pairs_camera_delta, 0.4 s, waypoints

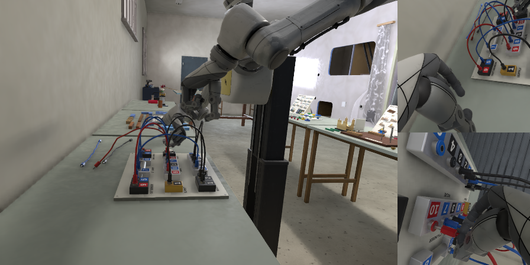R -145 58 1197, -61 61 -51, 75 25 -61, 0, tips 18 43 123, 20 57 124, 7 49 68, -11 47 60. L 5 -33 650, -5 98 20, 81 16 -57, 12, tips 16 -30 122, 18 -71 124, 7 -47 80, -11 -43 71. Base. Camera 400, 5 -98 -20

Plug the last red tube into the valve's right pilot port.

R: position x=+0 y=+2 z=+1 rotation rx=+0.0 ry=+0.0 rz=+0.0 thumb thumb_x=+2 thumb_y=+13 thumb_z=-6 index index_x=+2 index_y=-11 index_z=-6 middle middle_x=+0 middle_y=+0 middle_z=+0 ring ring_x=+0 ring_y=+0 ring_z=+0 | L: position x=+0 y=+0 z=+0 grip=+1 thumb thumb_x=+1 thumb_y=+0 thumb_z=+0 index index_x=+0 index_y=+0 index_z=+0 middle middle_x=+0 middle_y=+0 middle_z=+0 ring ring_x=+0 ring_y=+0 ring_z=-1 | base forward=+0 left=+0 turn_left=+0.0
